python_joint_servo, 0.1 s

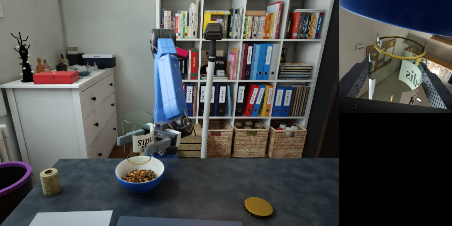R joints -10 -4 140 -135 66 146, 876 -144 158, 85 -50 16, 52 85 -7, 85. Camera 1440 -51 446, -95 1 -32, 1 100 0
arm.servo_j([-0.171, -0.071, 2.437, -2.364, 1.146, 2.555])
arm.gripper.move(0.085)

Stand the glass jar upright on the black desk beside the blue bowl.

arm.servo_j([-0.156, -0.079, 2.444, -2.387, 1.147, 2.653])
arm.gripper.move(0.075)
